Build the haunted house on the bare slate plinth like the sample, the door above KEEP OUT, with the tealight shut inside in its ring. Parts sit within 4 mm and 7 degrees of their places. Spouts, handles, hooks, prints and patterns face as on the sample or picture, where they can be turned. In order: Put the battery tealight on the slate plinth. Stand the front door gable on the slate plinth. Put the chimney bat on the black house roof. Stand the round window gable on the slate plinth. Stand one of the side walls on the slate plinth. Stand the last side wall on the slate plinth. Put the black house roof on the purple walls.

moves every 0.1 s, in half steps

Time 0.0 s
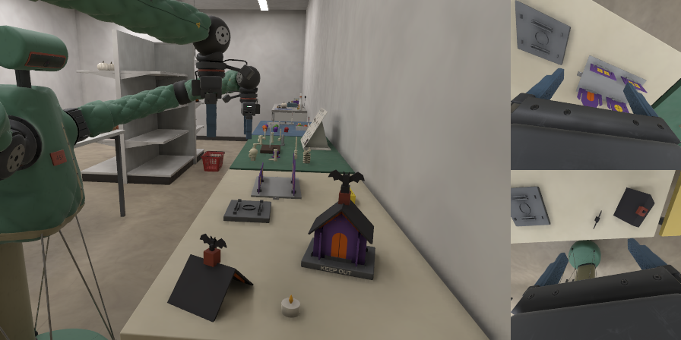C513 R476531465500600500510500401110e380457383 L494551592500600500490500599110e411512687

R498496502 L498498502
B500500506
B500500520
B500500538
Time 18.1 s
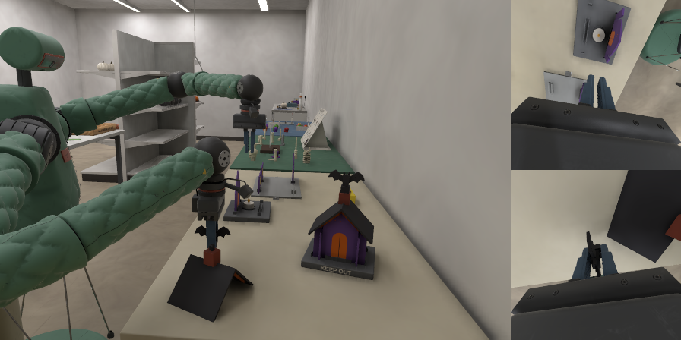C513 R478596449501600501499501400019e396573359 L499560561500600500400500508008e414503656

R502462462500460500500e490492495 L554506596
R500462462498458500500e493478493 L552506598
R500462464498460500500e493484493 L552508596
R500462464498460500500e494490495 L552506596
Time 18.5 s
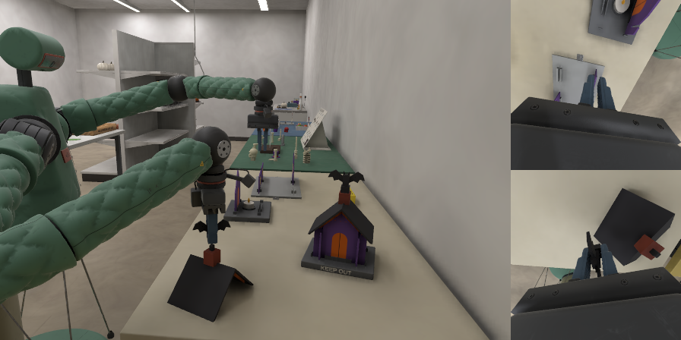C513 R478589441500600501527500404019e392574357 L510562580500600500400500508008e412507662

R502462464500460500500e493482493 L552510594
R502464462500458500500e493482493 L554510596
R502464462500458500500e493480493 L554510596
R502466462498460500500e495478493 L552506596
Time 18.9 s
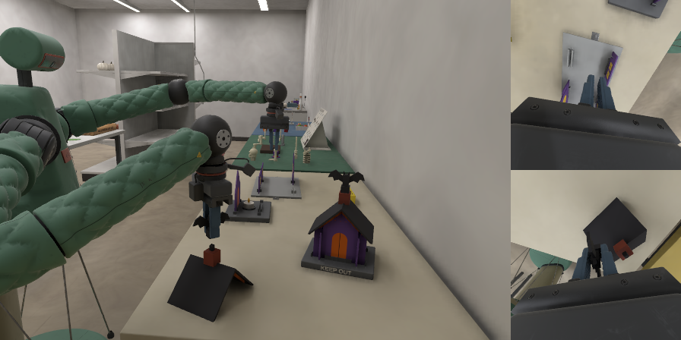C513 R479582433500600501554501416019e390573356 L522565600500600500400500508008e412511665

R502466462498460500500e495480493 L552506596
R500466462498460498500e494488495 L552508596
R500468458500460498500e490486495 L554510594
R503474456500460500500e492484495 L552508594
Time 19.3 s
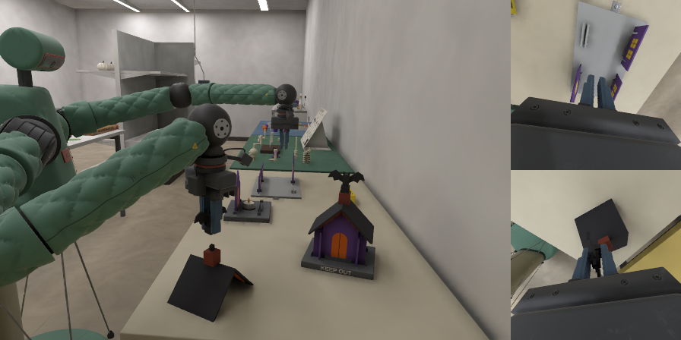C513 R480577426501600501573500432019e387572355 L532567617500600500400500508008e413515664

R502486460500462500500e490486495 L554512596
R501502474498470500500e491482493 L552516596
R499508488498482500500e493480493 L546520581
L530522559
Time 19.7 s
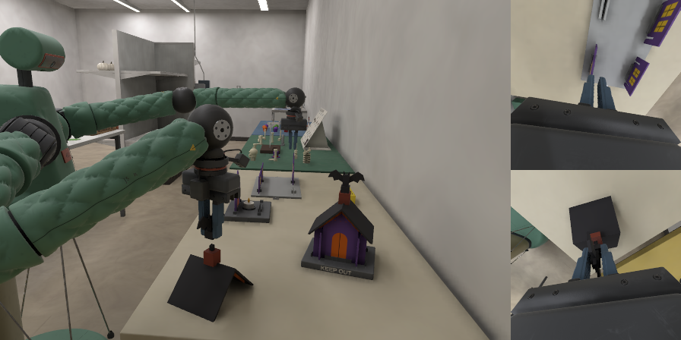C513 R481577420500600500586500449019e384570354 L543570635500600499400500508008e417520659

R496498500500498500500 L516520536
L504510517
hold
hold
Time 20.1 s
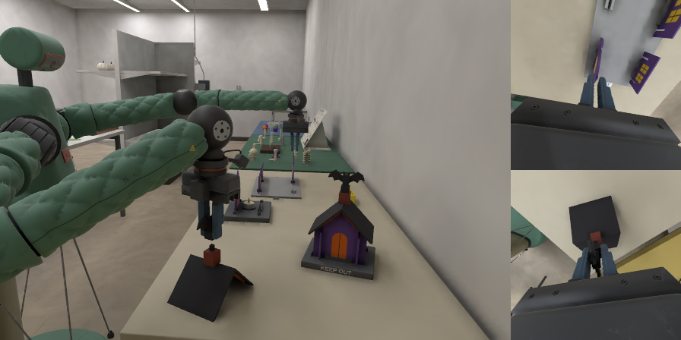C513 R481577420500600500587500450019e383570354 L545573640500600500400500508008e419522658

hold
hold
hold
R498496502
L496498502
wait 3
R498504502 L496506500500500500517
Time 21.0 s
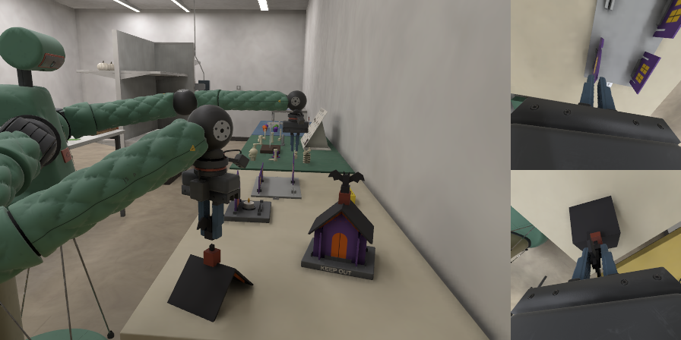C513 R481577420500600500587500450019e383570354 L545573640500600500400500508008e419522658

R500512504500498500500 L494520499
R500520504 L494544501
R498522502 L496560502
R498520502 L496560502
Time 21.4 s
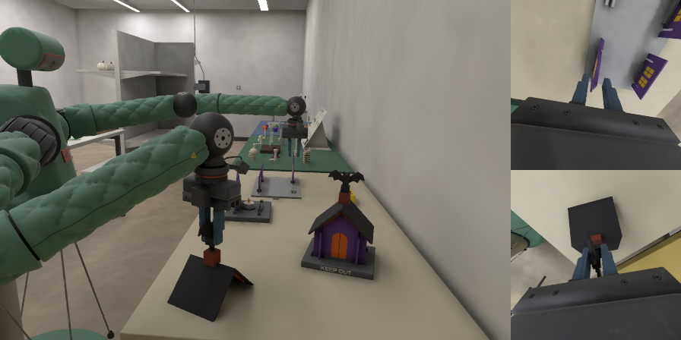C513 R481582420500600500587500451019e383571354 L545582640500600500400500508025e419526659

R498516502 L496540500
R498512500 L496516500500500500500
R496512500
L496498500
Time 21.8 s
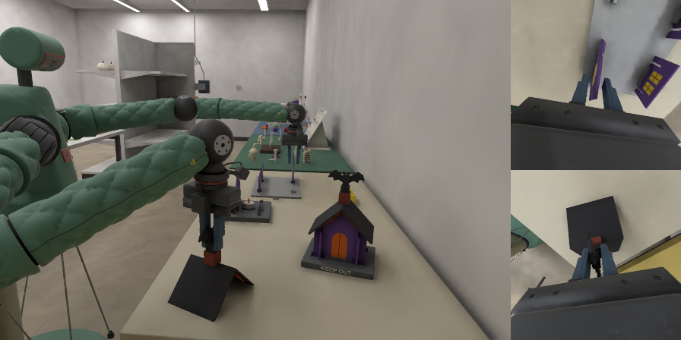C513 R481584420500600500587500451019e382572354 L545587640500600500400500508025e419529659

hold
hold
R498496502
hold
hold
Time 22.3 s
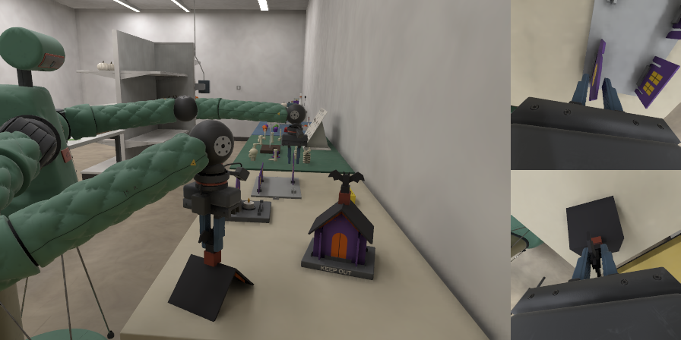C513 R481585420500600500587500451019e382572354 L545588640500600500400500508025e419529659

hold
R496496500500500500525 L496496502500500500475
hold
hold
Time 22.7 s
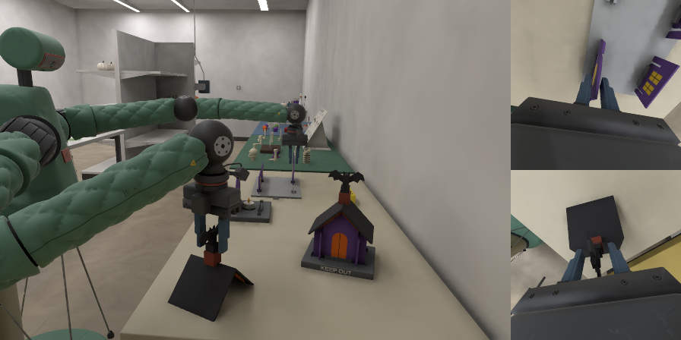C513 R481585420500600500587500451044e382572354 L545587640500600500400500508017e419529659

hold
hold
R498506502 L496482502
R498520502498502500500 L496460500
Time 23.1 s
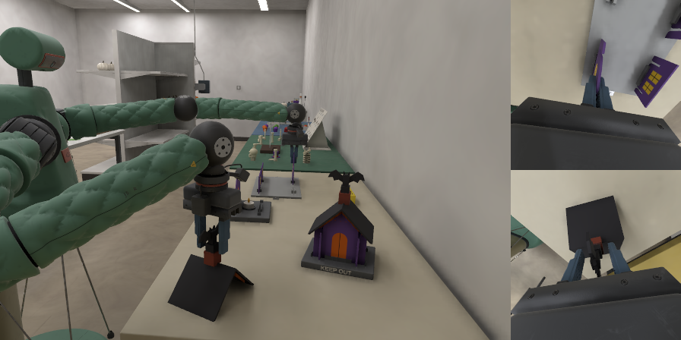C513 R481586420500600500587500451044e382572354 L545586640500600500400500508003e419529659

R498526502 L486444476
R496522500 L474444443
R496512500 L465458416
L460474401
